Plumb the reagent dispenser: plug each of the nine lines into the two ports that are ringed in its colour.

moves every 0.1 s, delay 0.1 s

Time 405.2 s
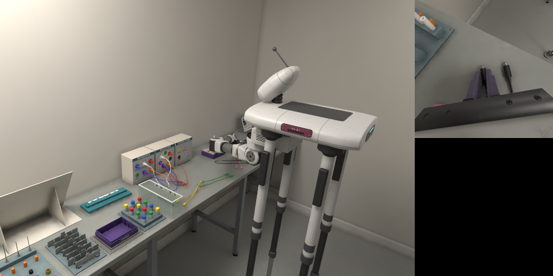C521 R592734781564576509513501401011e524673693

hold
R501496498
R500488498499501501500
R495475499500505501500
R488468499500512502500
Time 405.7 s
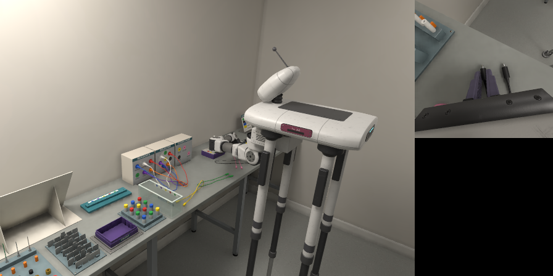C521 R591729780563577507511500401011e523670693

R475468497500524505500
R465472495501536507500
R456474494502544508500
R452475493503548509500
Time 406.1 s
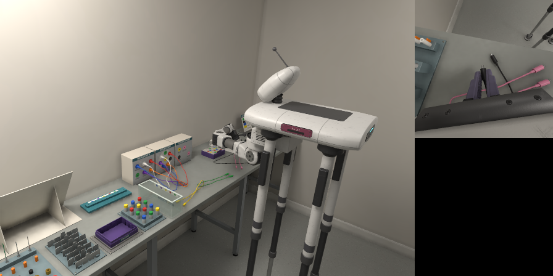C521 R579717778554582482466501406011e532662700

R450476492505550508500
R449476492506551507500
R449476492507551506500
R451475493508551505500
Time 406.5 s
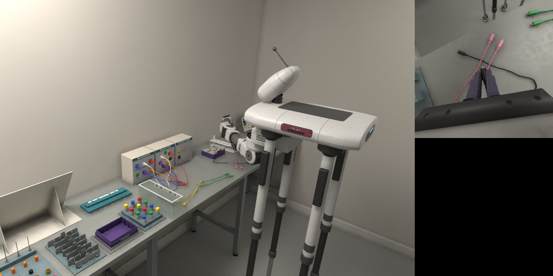C521 R559707773523589462413501451011e543653706

R458471494506551502500
R468463497502550501500
R484452500496549501500e519467503
R497443503491549503500e539460504
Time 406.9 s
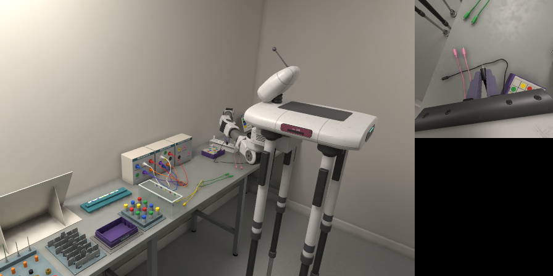C521 R545693771491591460402500520011e543641704

R506436504489549505500e548453503
R509433505489548507500e543453496
R508433505491548509500e525453489
R508435505492548510500
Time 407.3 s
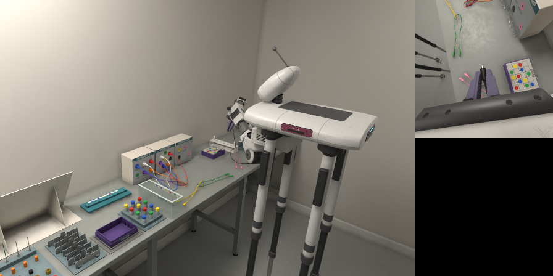C521 R549666772456583466438499578011e559622704

R506438504494546511500e496453477
R506442504496544511500e480464478
R504442504498543510500e464479480
R502438504500542510500e457489481
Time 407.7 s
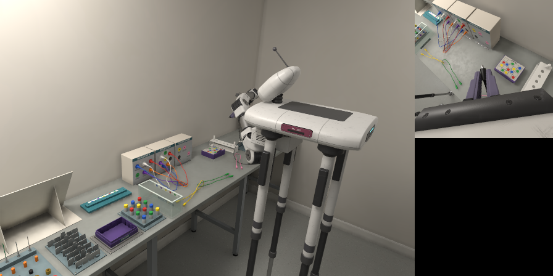C521 R551641774431572499498500600011e552607695

R499432502502536509500e461492481
R496430501502530507500e471493484
R492430500502524506500e478494486
R486432499502520505500e482495487
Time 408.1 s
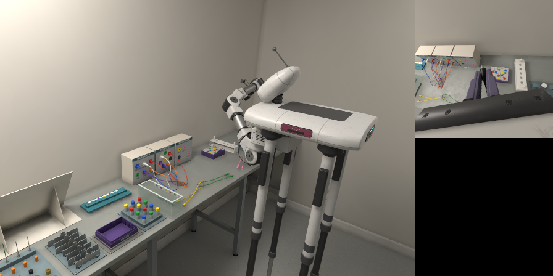C521 R550612774430564533543500590011e539604687

R479433496503517504500e483495487
R474436493503515504500e483495487
R470444491504510504500e484496488
R467453490504505505500e486497489
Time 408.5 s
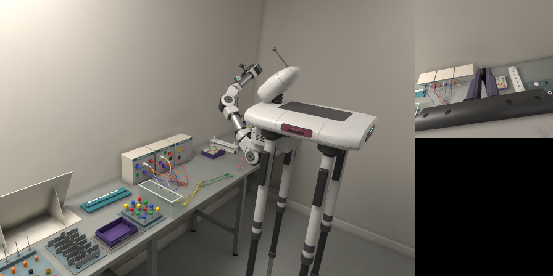C521 R541586770435557550561500579011e533602681

R466462489505501505500e487499490
R467467488505499506500e488499490
R470475489504498505500e489499490
R474483490503499503500e488499490
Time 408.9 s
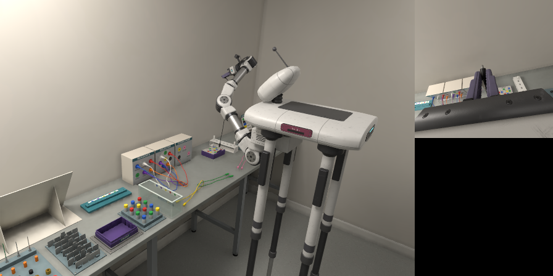C521 R528571765431548554562500579011e528601677

R479491491502499502500e488500491
R483497493
R489500496
R494500498
